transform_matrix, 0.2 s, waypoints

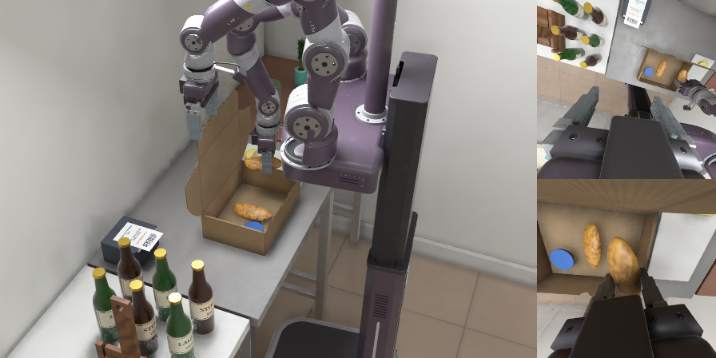R 246 -109 136, 0 -2 -100, 18 -98 2, 46. L 301 223 498, 0 -1 -100, 0 -100 1, 94. Base. Camera -228 1487 1443, 22 -74 -63, -96 -28 0
right matrix: 0.984 0.180 0.000 0.246 0.180 -0.984 -0.016 -0.109 -0.003 0.015 -1.000 0.136; gripper: 0.046
left matrix: 1.000 -0.001 0.000 0.301 -0.001 -1.000 -0.006 0.223 0.000 0.006 -1.000 0.498; gripper: 0.094
base: 0.000 0.000 0.000

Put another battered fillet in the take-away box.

right matrix: 1.000 0.018 -0.005 0.247 0.018 -1.000 -0.008 -0.090 -0.006 0.008 -1.000 0.109; gripper: 0.042
left matrix: 1.000 -0.001 0.001 0.301 -0.001 -1.000 -0.008 0.223 0.001 0.008 -1.000 0.497
